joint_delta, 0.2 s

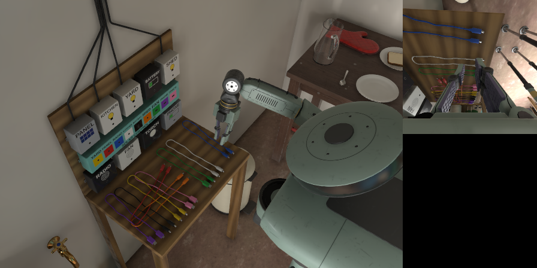R joints 93 96 -72 109 116 -100 -69, 579 -217 130, 0 25 -97, -100 -2 0, 22. Torso joints 604. Base. Camera 81 568 1250, 39 -51 -77, -80 -60 0

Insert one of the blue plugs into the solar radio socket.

R487538445470495493231500 T501 B500500500
